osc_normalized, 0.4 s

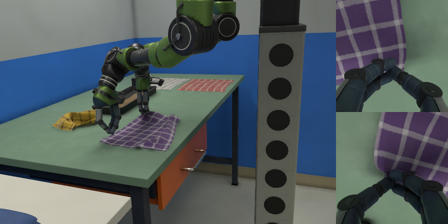R 382 -139 842, 0 0 -100, -13 99 0, 0, tips 0 -7 145, 12 6 147, -12 6 147. L 426 108 843, 0 0 -100, 46 89 0, 0, tips 0 1 144, 12 -2 147, -12 -4 145. Base. Camera -69 1060 1204, 27 -92 -28, -96 -27 -5

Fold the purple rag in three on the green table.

[0.001, -0.002, 0.013, 0.000, 0.000, 0.000, 1.00, 0.000, 0.000, 0.000, 0.000, 0.000, 0.000, 0.000, 0.000, 0.000, 0.002, -0.003, 0.014, 0.000, 0.000, 0.000, 1.00, 0.000, 0.073, 0.040, 0.000, -0.063, 0.025, 0.000, -0.046, 0.026, 0.000, 0.000, 0.000]
